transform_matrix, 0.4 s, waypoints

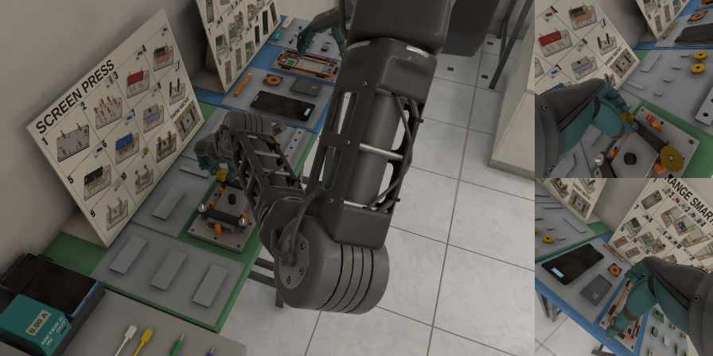R 158 -339 91, 0 0 -100, 100 0 0, 96, tips 15 -12 123, 21 106 124, 4 106 125, -13 107 122. L 312 114 58, 0 0 -100, -81 58 0, 25, tips 25 -28 124, 22 -68 125, 9 -67 125, -10 -43 56. Base. Camera 83 781 801, 13 -67 -73, -98 -21 2
right matrix: 0.000 1.000 -0.003 0.158 1.000 0.000 0.002 -0.339 0.002 -0.003 -1.000 0.091; gripper: 0.096; thumb: 0.015 -0.012 0.123; index: 0.021 0.106 0.124; middle: 0.004 0.106 0.125; ring: -0.013 0.107 0.122
left matrix: -0.584 -0.812 -0.004 0.312 -0.812 0.584 -0.004 0.114 0.006 0.000 -1.000 0.058; gripper: 0.025; thumb: 0.025 -0.028 0.124; index: 0.022 -0.068 0.125; middle: 0.009 -0.067 0.125; ring: -0.010 -0.043 0.056
base: 0.000 0.000 0.000

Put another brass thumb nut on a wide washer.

left matrix: -0.354 -0.935 -0.005 0.312 -0.935 0.354 -0.006 0.117 0.007 0.003 -1.000 0.058; gripper: 0.033; thumb: 0.016 -0.023 0.124; index: 0.023 -0.071 0.125; middle: 0.007 -0.072 0.125; ring: -0.010 -0.040 0.066
